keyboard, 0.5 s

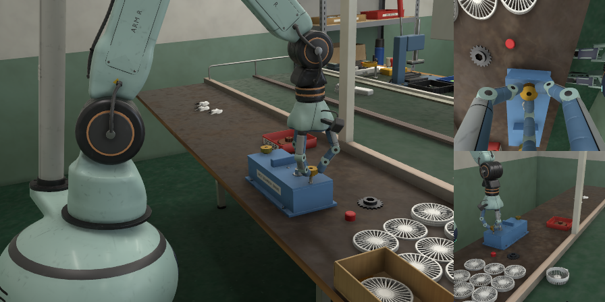R 156 362 895, 0 100 0, -100 0 9, 23, tips 0 -20 146, 16 10 146, -17 10 146. Camera 466, -2 33 94, 100 7 0

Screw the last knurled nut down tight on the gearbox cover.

> f11 x15
